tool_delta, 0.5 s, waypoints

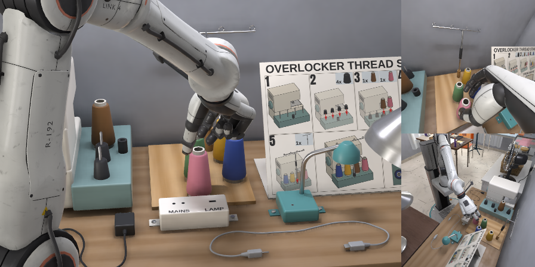R -12 609 1264, -34 91 24, 56 -1 83, 48, tips 21 32 177, 33 101 178, 9 101 178, -14 57 93, -30 56 85. Base. Camera 746, -1 43 90, 100 1 0

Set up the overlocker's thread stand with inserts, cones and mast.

R482502536500500501499t500500500i500500500r500499500l500500500 B500500500
